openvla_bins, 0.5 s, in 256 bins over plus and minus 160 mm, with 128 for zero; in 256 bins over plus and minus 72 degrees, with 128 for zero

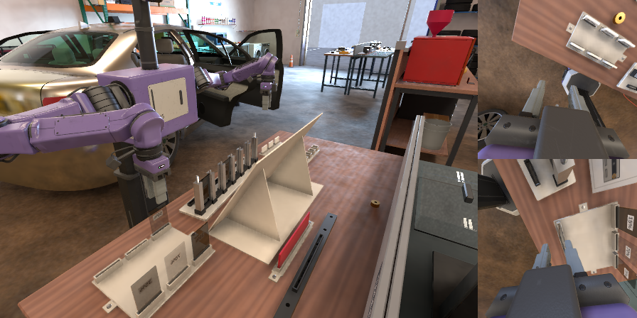R -225 100 713, 1 89 45, 76 29 -59, 30. L 141 -269 1323, 0 89 45, -33 42 -84, 46. Base. Camera 537, -1 -89 -45

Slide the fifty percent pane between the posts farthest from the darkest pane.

129 150 130 127 122 125 80 128 128 128 128 128 128 124 128 128 128
